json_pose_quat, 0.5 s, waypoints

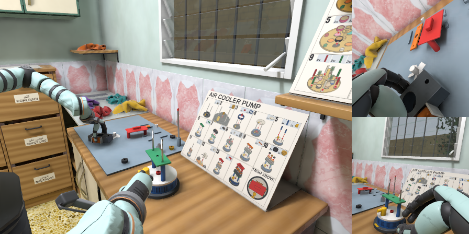R 379 -344 164, 13 74 -66, 90 19 39, 12, tips 13 27 104, 18 52 106, 4 52 105. L 515 285 37, 0 0 -100, -79 -61 0, 53, tips 12 -5 105, 17 -70 105, 3 -70 106. Base. Camera 217 -728 464, 56 77 -32, 81 -59 -1
{"right": {"position": [0.379, -0.344, 0.164], "rotation": [0.171, -0.512, -0.753, -0.376], "gripper": 0.012, "thumb": [0.013, 0.027, 0.104], "index": [0.018, 0.052, 0.106], "middle": [0.004, 0.052, 0.105]}, "left": {"position": [0.515, 0.285, 0.037], "rotation": [0.000, 0.897, -0.443, 0.002], "gripper": 0.053, "thumb": [0.012, -0.005, 0.105], "index": [0.017, -0.070, 0.105], "middle": [0.003, -0.070, 0.106]}, "base": [0.000, 0.000, 0.000]}

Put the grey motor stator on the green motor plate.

{"right": {"thumb": [0.012, 0.027, 0.104], "index": [0.018, 0.051, 0.105]}, "left": {"position": [0.524, 0.259, 0.043], "rotation": [0.001, 0.962, -0.273, -0.001], "gripper": 0.038, "thumb": [0.016, -0.046, 0.094], "index": [0.017, -0.043, 0.099], "middle": [0.003, -0.055, 0.102]}}
